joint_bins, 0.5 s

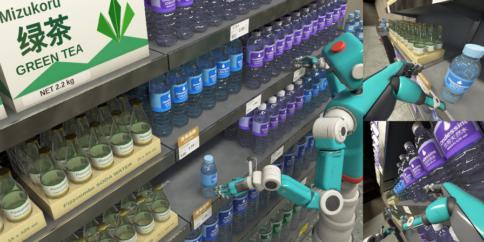R joints 31 28 21 123 -71 70 -126, 287 -121 328, -24 97 5, 93 21 28, 63, tips 10 -8 81, 14 69 82, 3 70 83, -8 70 80, -19 69 68. L joints -18 20 63 124 43 -62 62, 240 421 111, 81 -16 -57, -19 -98 0, 63, tips 10 8 81, 14 -70 82, 2 -70 83, -8 -70 80, -18 -68 68. Torso joints 368. Camera -347 1164 988, 60 -58 -55, -71 -70 -5

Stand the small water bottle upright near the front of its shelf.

128 128 128 128 128 128 128 255 128 128 128 128 128 128 128 128 128 128 128 128 128 128 128 123 127 136 129 136 128 124 255 128 128 128 128 128 128 128 128 128 128 128 128 128 128 128 128
